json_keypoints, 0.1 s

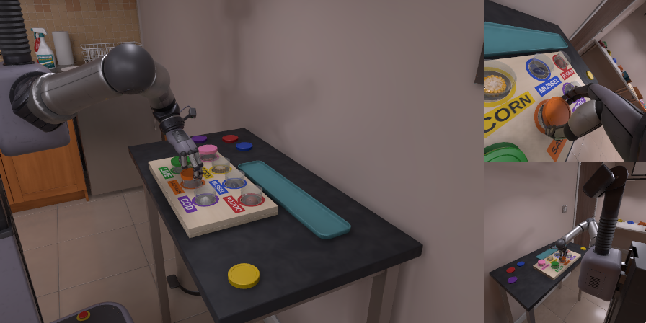R 368 -260 921, 5 1 -100, 2 -100 0, 53, tips 13 7 104, 20 72 105, 5 72 105, -8 36 47. Base. Camera -11 -1090 1336, 50 77 -40, 83 -55 -2
{"arm": {"points": [361.9, -261.0, 1041.2, 367.3, -223.9, 921.5, 369.1, -296.9, 921.2], "thumb": [12.9, 6.6, 104.3], "index": [19.6, 72.2, 105.3], "middle": [4.9, 72.1, 104.9], "ring": [-8.3, 35.8, 46.6]}, "base": [0.0, 0.0, 0.000]}

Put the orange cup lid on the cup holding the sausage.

{"arm": {"points": [362.0, -260.7, 1041.0, 367.5, -230.8, 921.3, 368.9, -289.2, 921.1], "thumb": [12.9, 10.6, 104.3], "index": [19.6, 70.2, 105.3], "middle": [4.9, 70.1, 104.9], "ring": [-8.3, 35.4, 47.0]}, "base": [0.0, -0.2, 0.000]}
